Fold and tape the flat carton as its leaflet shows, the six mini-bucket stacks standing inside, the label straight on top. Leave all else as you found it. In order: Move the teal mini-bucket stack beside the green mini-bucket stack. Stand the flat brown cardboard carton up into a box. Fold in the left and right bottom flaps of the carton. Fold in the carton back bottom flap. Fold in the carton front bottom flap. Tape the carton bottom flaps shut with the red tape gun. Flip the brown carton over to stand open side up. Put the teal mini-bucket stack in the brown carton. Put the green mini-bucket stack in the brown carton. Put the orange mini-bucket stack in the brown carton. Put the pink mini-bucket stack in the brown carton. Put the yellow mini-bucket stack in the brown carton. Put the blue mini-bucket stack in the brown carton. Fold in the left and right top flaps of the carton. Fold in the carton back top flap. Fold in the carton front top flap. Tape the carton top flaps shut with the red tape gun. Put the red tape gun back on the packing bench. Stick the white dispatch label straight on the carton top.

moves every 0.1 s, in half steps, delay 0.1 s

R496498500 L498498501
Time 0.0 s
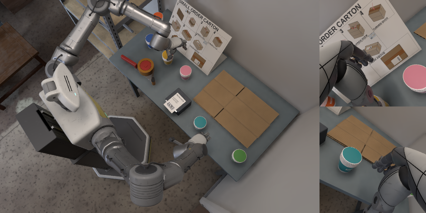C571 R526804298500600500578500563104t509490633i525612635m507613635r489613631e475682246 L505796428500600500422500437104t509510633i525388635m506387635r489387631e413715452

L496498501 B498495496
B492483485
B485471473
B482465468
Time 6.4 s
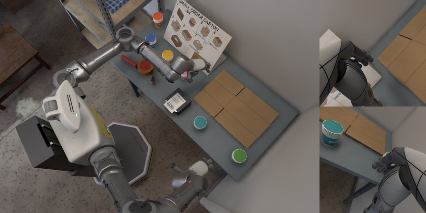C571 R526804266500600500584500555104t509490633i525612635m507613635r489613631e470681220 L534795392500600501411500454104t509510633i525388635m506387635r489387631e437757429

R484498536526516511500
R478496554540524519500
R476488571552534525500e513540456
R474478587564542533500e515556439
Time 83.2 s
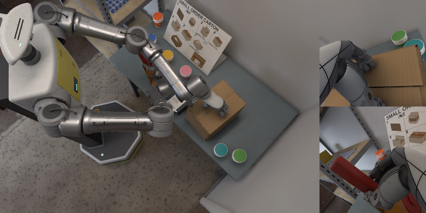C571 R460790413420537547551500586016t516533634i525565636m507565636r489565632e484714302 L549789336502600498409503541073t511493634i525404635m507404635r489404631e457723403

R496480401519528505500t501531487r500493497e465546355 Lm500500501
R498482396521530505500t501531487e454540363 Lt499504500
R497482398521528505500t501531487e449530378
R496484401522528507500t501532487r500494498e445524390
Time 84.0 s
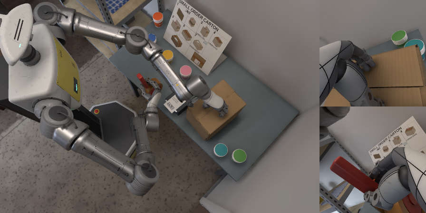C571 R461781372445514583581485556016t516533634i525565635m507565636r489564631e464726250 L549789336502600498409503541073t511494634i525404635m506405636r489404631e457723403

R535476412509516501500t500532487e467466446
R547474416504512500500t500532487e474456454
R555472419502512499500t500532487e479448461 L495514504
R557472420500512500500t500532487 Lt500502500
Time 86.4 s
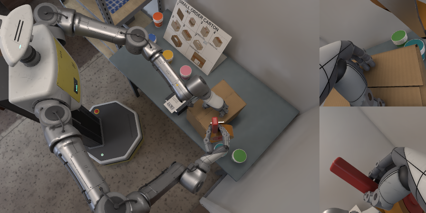C571 R544733301500507600599483501016t516532634i525564635m507564635r488564631e449689227 L549789336502600498409503541073t511493634i525404635m507404635r489404631e457723404

R540490519t499532487
R514496509t499532487
Rt499532487 Lm499500501
Rt499532487
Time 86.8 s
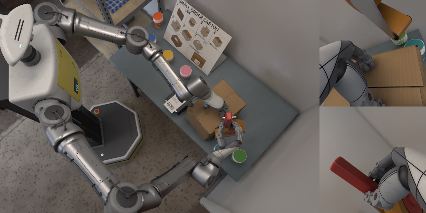C571 R554731305502506600599483499016t516532634i525564635m506564635r488564631e455690233 L549789336502600498409503541073t511494634i525404635m507404635r489404631e457723404

Rt499532487
Rt499532487
Rt499532487
R498496505t499532487
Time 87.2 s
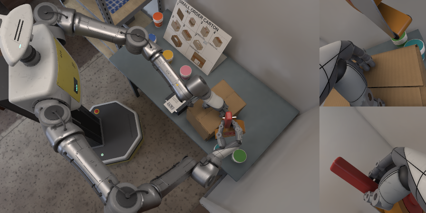C571 R554731305503507600599483499016t516532634i525564635m506564635r488564631e455690233 L549789336502600498409503542073t511494634i525404635m506404635r489404631e457723404

Rt498532487 Lm500500501
R497496503t498532487
Rt498532487r501495498
Rt498532487 Lt500501501
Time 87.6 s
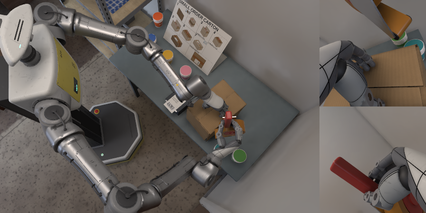C571 R554731305503507600599483499016t516532634i525564635m506564635r489564631e455690233 L549789336502600498409503542073t511494634i525404635m506404636r489404631e457723404

Rt498532487
R497498503t498532487r500496499
R495498504t498532487 L491514505 B501499500
R491496505t498532487 L488516509 B502498500
R491496505t498532487 L487516509 B503497500
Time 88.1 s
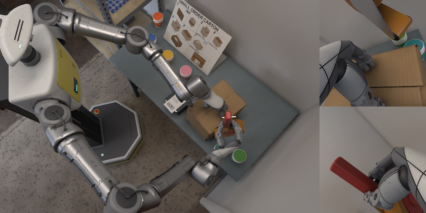C571 R553731305503507600599483499016t516532634i525564635m506564635r489564631e456690232 L549789336502600498409503542073t511493635i525404635m506404636r489404631e457723404

R490498508t498532487r500495498 L485516510t500503499 B504496500
R489498511t498532487 L483516513 B505495500
R487498509t498532487 L482516514 B505494500
R483496511t498532487 L480514514m500500499 B505493500
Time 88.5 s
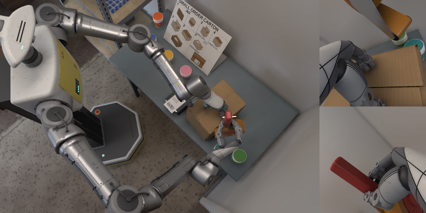C571 R554731305503507600599483498016t516532634i525564635m506564635r489564631e457690230 L549789336502600498409503541073t511494634i525404635m506404636r489404631e459724407

R480496514t498532487 L478514515 B506493501
R480496514t498532487i497481492r500496499 L476514516 B508492501
R479496517t498532487 L475514518 B508491500
R479498517t498532487 L474514521m500501501 B508491500
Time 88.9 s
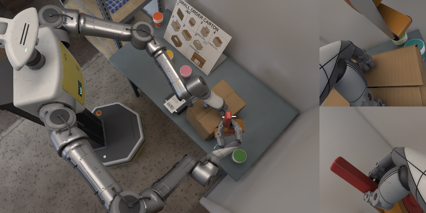C571 R554731306503507600599483499016t516532634i525564635m506564635r489564631e458689227 L549789336502600498409503541073t511494633i525404635m507404634r489404631e462725411

R476498516t498532487r500495498 L471514520 B509490500
R475496518t498532487 L470514522 B510489500
R474496521t498532487 L470514522m500501501 B510489500
R473496519t498532487 L470514522 B510489500
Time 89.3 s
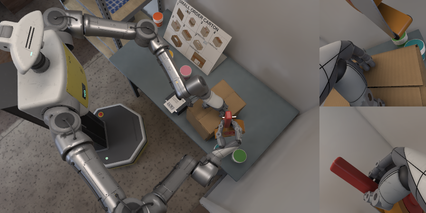C571 R554731305503507600599483498016t516532634i525564635m506564635r489564631e461689222 L549789336503600498409503541073t511494633i525404635m507404635r489404631e467726415

R471496520t498532487 L468514523 B511488500
R472496522t498532487 L468514523 B511488501
R472498522t498532487 L468514523t500502501m500501501e493508531 B511488501
R470498522t497532487 L467514526 B511487500
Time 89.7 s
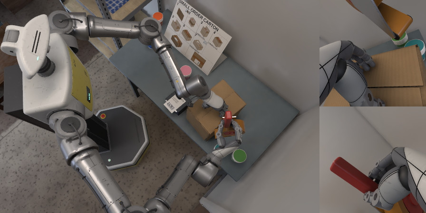C571 R554731306503507600599483499016t516532634i525564635m506564635r489564631e465688216 L549789336503600498409504541073t511494633i525404635m507404635r489404631e471728419

R470496522t497532487 L467514526 B512487500
R472496522t497532487 L466516524 B512487500
R472498522t497532487 L466516524m500500501 B511487500
R470498522t497532487e501490502 L466516524t500501500 B511487501
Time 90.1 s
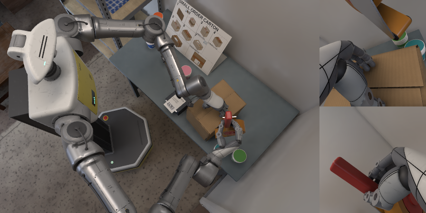C571 R554731305503507600599483499016t516532634i525564635m506564635r489564631e470687211 L549789336503600498409503541073t511494634i525404635m507405635r489404631e475728422

R469496520t497532487e503492503 L466516524m500499501 B511488501
R472496522t497532487 L466516524 B511488500
R472498522t497532487r500496499 L469516525 B511488500
R472496522t497532487 L468516523t500501499 B511488500
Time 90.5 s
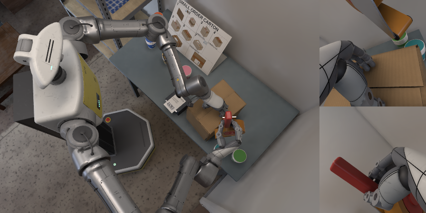C571 R554731305502507600599483499016t516532634i525564635m506564635r489564631e475685207 L549789336503600498409503541073t511494634i525404635m507405636r489404631e478729424

R474496521t497532487 L470516522m499499500 B510489500
R476496520t497532487r500495498 L472516522 B510489500
R475496518t497532487i496480492 L472514522498500501500 B510489501
R477496518t497532487 L474514521 B509490501
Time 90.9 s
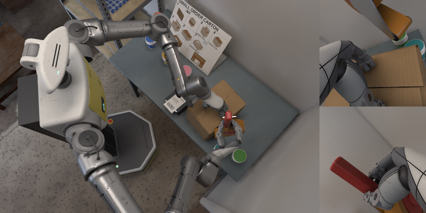C571 R554731305502507600599483499016t516532634i525564635m506564635r489564631e480685202 L549789336502600498409503541074t511494633i525404635m506405635r489404631e481731426

R479498517t497532487 L476514520 B508491500
R479496517t497532487m500492496r500497499 L476514520t500500501 B508492500
R480496514t497532487i499480491 L477514518m500498500 B507492500
R483498513t497532487 L480514516 B506493500
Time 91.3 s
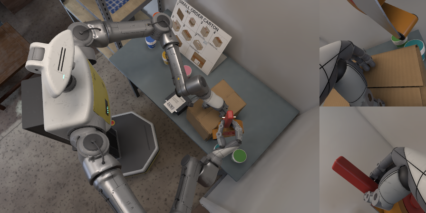C571 R554731306502506600599483499016t516532634i522565636m506564635r489563631e485685199 L549789336502600497409503541073t511494634i525404635m506404635r489404631e483731427

R485498510t496532487 L482514515 B506494500
R485498512t496532487 L483514513 B505494500
R489496511t496532487 L485514512 B504495500
R490496508t496532487 L487514511e495506508 B504496500
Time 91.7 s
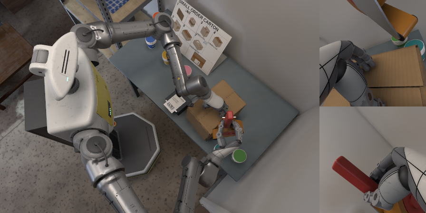C571 R554731305502507600599483499016t516532634i522565635m507564635r489563631e488684197 L549789336502600497409503541073t511494634i525404635m506404635r489404631e485732428

R491496505t496532487 L489514511m500498501 B503497500
R494496507t496532487 L490514508 B502498500
Rt495532487
Rt495532487
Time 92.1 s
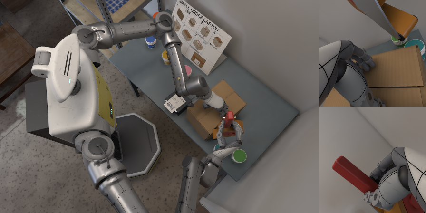C571 R554731305502506600599483499016t516532634i522565635m507564635r489563631e489684196 L549789336502600497409503541073t511494634i525404635m507404635r489404631e486731428

Rt495532487 L496514506m500498501
Rt495532487i500481492
R498498501t495532487 L496514506500500500500
Rt495532487
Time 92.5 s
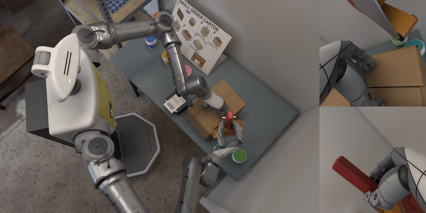C571 R554731305502507600599483499016t516532634i523564635m507564635r489563631e489684196 L549789336502600497409503541073t511494634i525404635m507404635r489404631e486731428

Rt495532487
Rt495532487
Rt494533487
Rt494533487 Lm499499501
Rt494533487
Rt494533487
Rt494533487
Rt494533487e500504500 Le498514501
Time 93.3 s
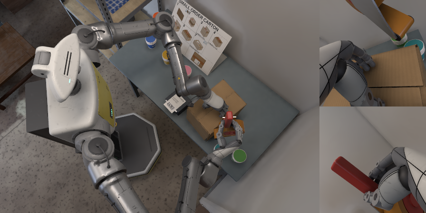C571 R554731305502507600599483499016t515532634i524564635m507564635r489563631e489684196 L549789336502600498409503541073t511493634i525404635m506404635r489404631e486731428

Rt494533487
R499496503t494533486m500493497e495508498 Lm500499501e499516503
R499494503t494533486e495510498 L496512506t500502500e499518503
Rt494533486e493512498 Le501520504
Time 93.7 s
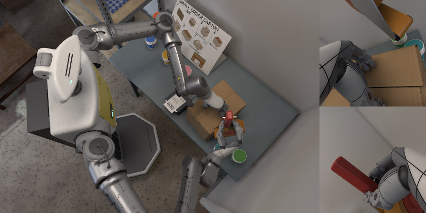C571 R554731305502507600599483499016t516532634i524564635m507564635r489563631e489685196 L549789336502600497409503542073t511493634i525404635m506404636r489404631e487732429

Rt494532487e493512498 Le501520504
Rt494532487e492516497 Le501520504
Rt494532487e490516497 Le501522504
Rt494532487e490518497 Lm500499500e503522503
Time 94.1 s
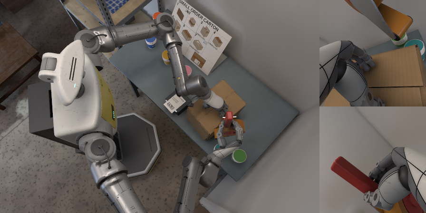C571 R554731305502507600599483499016t516532634i524564635m507564635r489563631e487688195 L549789336502600497409503541073t511493634i525404635m506404636r489404631e488734429

Rt493532487e488520496 Le503524503
Rt493532487e488522496 Lt500502499e503524503
Rt493532487e488524496 Le504524505
Rt493532487e488524496 Le504524505
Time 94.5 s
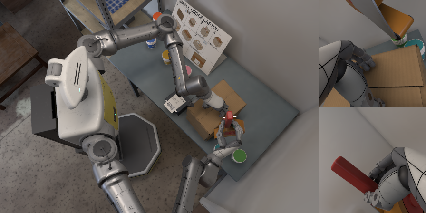C571 R554731305502507600599483499016t516532634i524564635m507564635r489563631e484692194 L549789336502600497409503541073t511494633i525404635m507404635r489404631e489737430

Rt493532487e488524496 Lt500502500e503524503
Rt493532487e489524498 Le503524503
Rt493532487e489526498 Lt500501501e503524503
Rt493532487e489528498 Le503524503
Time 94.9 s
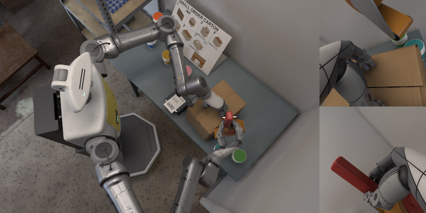C571 R554731305502507600599483499016t516532634i524564635m507564635r489563631e481697193 L549789336502600497409503541074t511494633i525404635m507404635r489404631e490741431

Rt493532487e489528498 Lt500500501e503524503
Rt493532487e489528498 Le503524503
Rt493532487e489530498 Le503524501
Rt493532487m499493497e489530500 Le501524502
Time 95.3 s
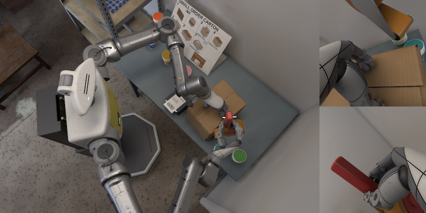C571 R554731305502507600599483499016t516532634i524564635m507564635r489563631e477702193 L549789336502600498409503541073t511493634i525404635m507404635r489404631e491743431

Rt493532487e489530500 Lt500501500e501526502
Rt493532487e491528499 Lm499500501e501526502
Rt493532487e494526500 Le501522502
Rt493532487e494522502 Le501520502
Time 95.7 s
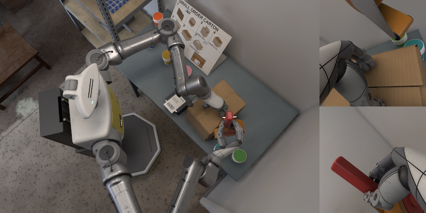C571 R554731305502507600599483499016t516532634i524564635m507564635r489563631e474709192 L549789336502600497409503541073t511493634i525404635m506404635r489404631e492747431

R497498503t493532487e496520501 L498514505t500501500e501520502
Rt493532487e498518501 Le500520500
Rt493532487e498516501 Le500520500
Rt492532487e498514501 Le498518501
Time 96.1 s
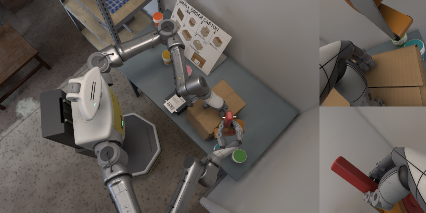C571 R554731305502507600599483499016t516532634i524564635m507564635r489563631e473713192 L549789336502600497409503542073t511493634i525404635m506404636r489404631e492749431

Rt492532487
R497498503t492532487e501508502 Le499516503
Rt492532487e503508501 Lm500501500
Rt492532487 Lm500500499
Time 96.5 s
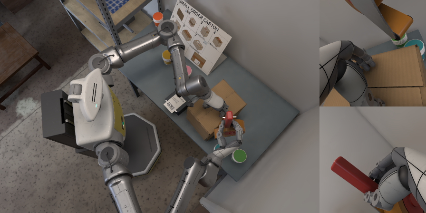C571 R554731305502506600599483499016t516532634i524564635m507564635r489563631e472715192 L549789336502600497409503542073t511494634i525404635m506404636r489404631e493750431

Rt492532487
Rt492532487
Rt492532487 L496516506m500500501
Rt492532487
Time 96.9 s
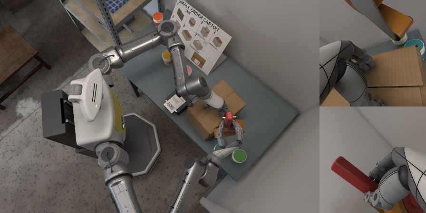C571 R554731305502507600599483499016t516532634i524564635m507564635r489563631e472715192 L549789336502600497409503541074t511494634i525404635m506404634r489404631e493750431

Rt492532486
Rt492532486e501494504 Lm500501501
Rt492532486e500484506
Rt492532487 Lm500501501
Rt492532487e504482509 Lt500500501
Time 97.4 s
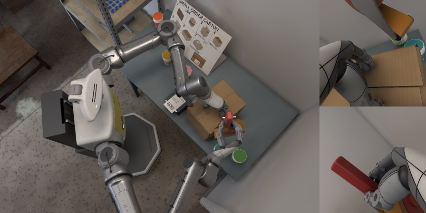C571 R554731305502507600599483499016t516532633i524564635m507564635r489563631e472714193 L549789336502600498409503541073t511494634i525404635m507404635r489404631e493750431

Rt492532487e502476512 Lm500501501
Rt491532487e502476512
Rt491532487
Rt491532487 Lt500501500
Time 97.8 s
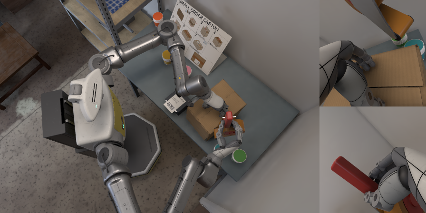C571 R554731305502507600599483499016t516532633i524564635m507564635r489563631e471709195 L549789336502600498409503541073t511493634i525404635m507404635r489404631e493750431

R498498501t491532487
Rt491532487 L497516503
Rt491532487r501496499
Rt491532487
Rt491532487 L495514504
Rt491532487
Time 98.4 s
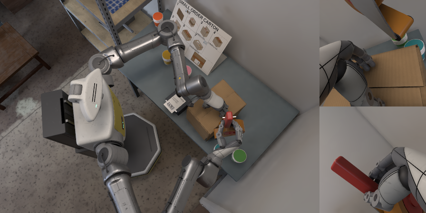C571 R554731305502507600599483499016t516532633i524564635m507564635r490563631e471709195 L549789336502600498409503541073t511494634i525404635m507405635r489404631e493750431

Rt491532487
Rt491532487
Rt491532487
Rt491532487 Lt500501499
Rt491532487
Rt491532487
Rt491532487
R500496506t491532487
R514496518500496500500t491532487 L497514503t500500501
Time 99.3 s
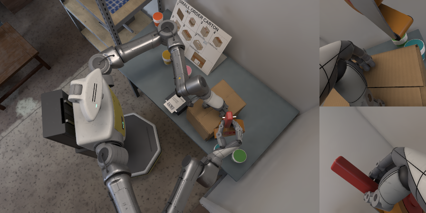C571 R554731305502507600599483499016t516532633i524564635m507564635r490563631e471709195 L549789336502600498409503541074t511494633i525404635m507404635r489404631e493750431

R530498538500492500500t491532487
R546500559502488499500t491532487e575494550
R560498573504484499500t491532487e590502562
R564498578504482499500t491532487
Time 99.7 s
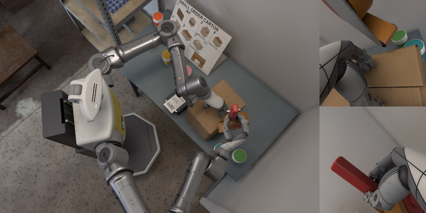C571 R562731315494506600598483506016t516532633i524564635m507564635r490563631e481708201 L549789336502600498409503541073t511494634i525404635m507405635r489404631e493750431

R564498578502484499500t491532487
R566498575502484499500t491532487r500495498 Lm499499500
R566496577504484499500t491532487e584538575
R563498579504482499500t491532487e580532585
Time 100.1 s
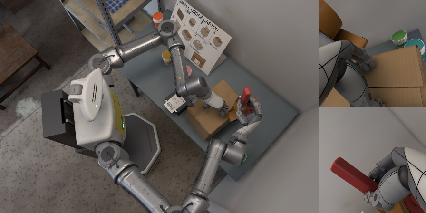C571 R575731331480505598597483520016t516532633i524564635m507564635r490563631e499714214 L549789336502600498409503541073t511494634i525404635m506405635r489404631e493750431

R558498583504480499500t491532487e574524598
R550502586504476499500t491532487e570518615
R543502590502470499500t491532487r499496498e566518633 Lt500499500
R540504594500468500500t491532487e561528648 Lm500499501
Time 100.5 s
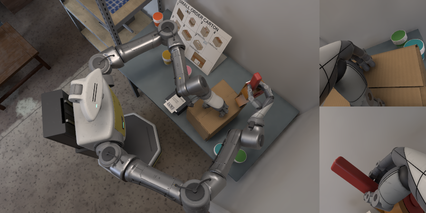C571 R587732349463503593591482537016t516532633i524564635m507564635r490563631e514718234 L549789336502600498409502542074t511494634i525404635m506405635r489404631e493750431

R537508591500468500500t491532487e552544658
R529518581502472499500t491532487
R518534564502478499500t491532487
R505558536502488499500t491532487
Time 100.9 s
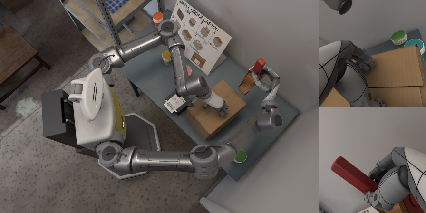C571 R593736367442504581580483558016t516532633i524564635m507564635r489563631e525726266 L549789336502600498409503541073t511494634i525404635m506404635r489404631e493750431

R497572514t491532487 L497514503
R494566500t491532487
R492548497t491532487
R493524498t491532487
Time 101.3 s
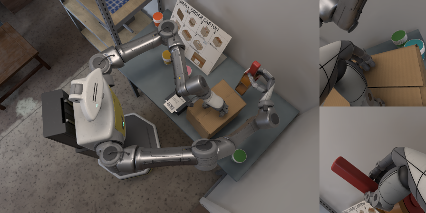C571 R593750370439503579578482560016t516532633i524564635m507564635r489563631e527739275 L549789336502600498409503541073t511494634i525404635m506404635r489404631e493750431

Rt491532487
Rt491532487r501497499 Lt500500501
Rt491532487
Rt491532487
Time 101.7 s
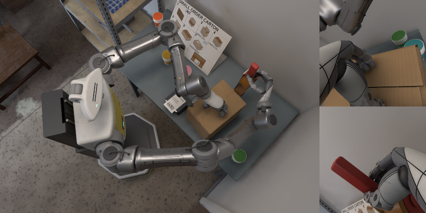C571 R592752370439503580578482560016t516532633i524564635m507564635r489563631e528740274 L549789336502600497409503541073t511493634i525404635m507404635r489404631e493750431

Rt491532487
R497496499t491532487
R497496497t491532487
Rt491532487
Rt491532487
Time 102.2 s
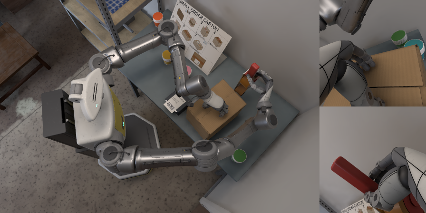C571 R593752369440503580578482560016t516532633i524564635m507564635r490563631e528740273 L549789336502600498409503541073t511493634i525404635m507404635r489404631e493750431

Rt491532487 Lt500501499
Rt491532487
R492498497501500502500t491532487
R486498492t491532487 Lm500501500
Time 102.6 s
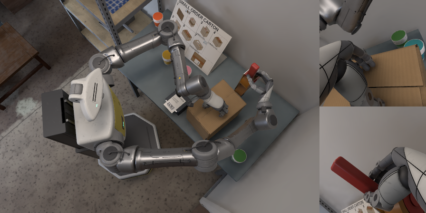C571 R593752369440503580578482560016t516532633i524564635m507564635r490563631e528740273 L549789336502600498409503541073t511493634i525404635m507404635r489404631e493750431

R479498485501500504500t491532487e498486479
R472498478500500504500t491532487
R471498481496500506500t491532487
R478496487493500509500t491532487
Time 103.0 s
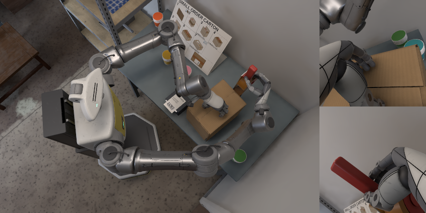C571 R589752366440501580579485560016t516532633i524564635m507564635r490564631e527736267 L549789336502600497409503541074t511494633i525404635m507404635r489404631e493750431

R484498491490498513500t491532487i498483493 Lt500500501
R489498494487498516500t491532487r499494498
R490498495486500518500t491532488i497485494r499493497
R490496495484500519500t491532487i497486494
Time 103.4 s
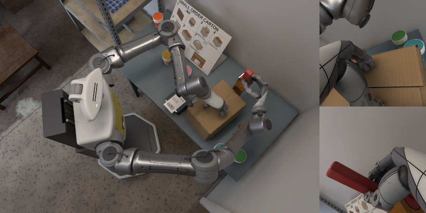C571 R586752364439501579579495561016t515531633i526562635m507565635r490567632e526731262 L549789336502600497409503541073t511494634i525404635m507405635r489404631e493750431

R492498495485500517500t491533487
R490498497491498514500t491533487i498487495 Lm499500501
R493500498494498511500t491533487
Rt491533487i498489496r499489496
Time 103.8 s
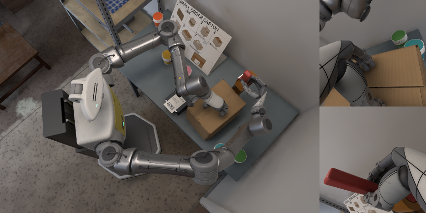C571 R585752363439502579579508560017t515530634i525561634m508566635r490571632e525726261 L549789336502600498409503541073t511494634i525404635m507405635r489404631e493750431

R493494498497500503500t492534487
R490490497t492534486 Lm500499501
R490484495498500501500t492534487r499489496
R487480494500498500500t492534486
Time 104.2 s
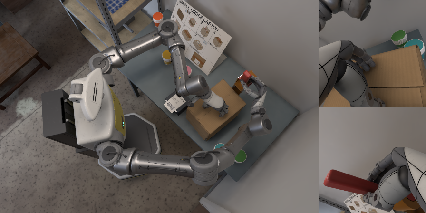C571 R584752363439502579579509560018t515530634i525561634m508567636r490572632e524725260 L549789336502600498409503541073t511494634i525404635m506405635r489404631e493750431

R486476492502498499500t492533487
R486476492503500497500t492533487r499489496
R486478492503500497500t492533487 Lt500499500
R486478491503500497500t492533487r499490496e499492496
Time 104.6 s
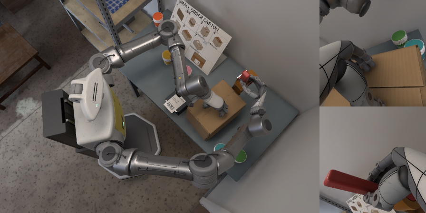C571 R582747361439502579579504561018t515530634i525561634m508567636r490572632e523724257 L549789336502600497409503541073t511494634i525404635m507405635r489404631e493750431

R486480492501498497500t492533487e496490500
R489484494502498499500t492533487m499490496e496492501 Lm500498500
R492488497t492533487r500491497e498498501
R495494498499500503500t492533487e501500504
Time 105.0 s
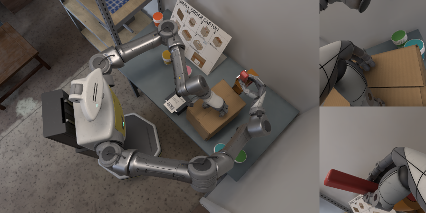C571 R581744360439502579579498561018t515530634i525561635m508567635r489572631e522722255 L549789336502600498409503541073t511494634i525404635m507404636r489404631e493750431

Rt492533487
Rt492533487
Rt492533487
R494496502500500500500t492533487
R492492501501500497500t492533487
